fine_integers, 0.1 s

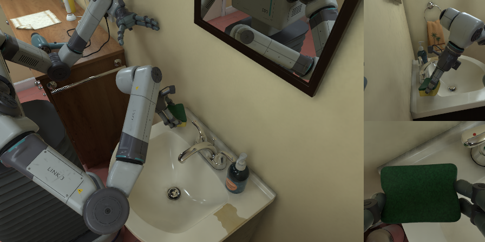R 546 -269 78, 55 -13 -83, -40 -91 -12, 75, tips 0 -50 145, 12 41 147, -12 43 147. L 568 0 280, -7 -99 -7, -97 8 -21, 126, tips 0 75 145, 12 -74 147, -12 -74 147. Camera 192 -834 735, 39 57 -72, 82 -57 0
54568,-26855,7844,29234,-6728,9236,7497,0,-5034,14547,1151,4091,14667,-1151,4256,14671,56769,-49,28021,10884,-14488,12746,12610,0,7517,14546,1152,-7410,14652,-1151,-7402,14735

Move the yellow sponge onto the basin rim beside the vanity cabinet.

52236,-25871,12147,30588,-7148,8299,5997,0,-4810,14552,1152,3928,14662,-1152,3942,14666,56804,-70,28018,10872,-14496,12760,12610,0,7515,14544,1151,-7410,14652,-1151,-7903,14524
